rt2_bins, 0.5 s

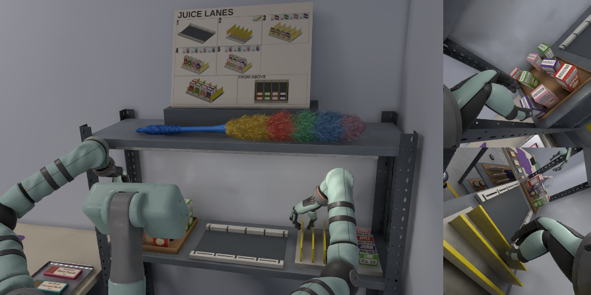R 642 -365 66, 26 -4 -96, 13 99 -1, 17, tips 13 24 104, 18 54 105, 3 55 105. L 605 207 181, 0 0 -100, -99 14 0, 48, tips 12 -9 104, 17 -70 105, 4 -70 105. Base. Camera -410 -249 648, 95 12 -29, 12 -99 -4

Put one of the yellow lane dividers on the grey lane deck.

0 129 131 112 129 128 128 199 128 128 128 128 128 128 128 128 128 128 128 128 128 128 128 104 128 128 128 128 128 128 128 128 128 128 128 128
